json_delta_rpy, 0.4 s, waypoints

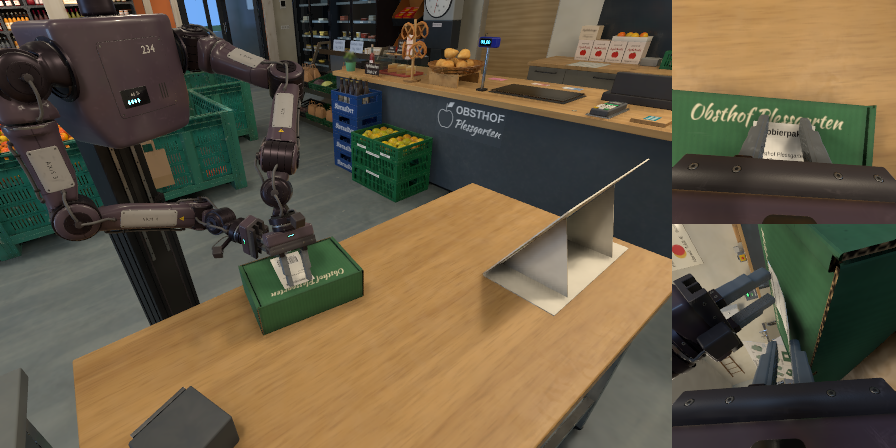R 467 13 884, 98 1 -22, -22 15 -96, 14. L 559 -51 880, 33 -24 -91, -58 -81 0, 36. Base. Camera 964 -571 1427, -42 74 -53, 88 47 -5

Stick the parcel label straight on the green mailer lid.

{"right": {"position": {"x": -43.6, "y": 25.8, "z": -3.9}, "rotation": {"roll": 0.8, "pitch": -0.5, "yaw": 2.5}}, "left": {"position": {"x": 0.2, "y": 0.8, "z": -3.6}, "rotation": {"roll": 0.1, "pitch": 0.1, "yaw": 0.0}}}
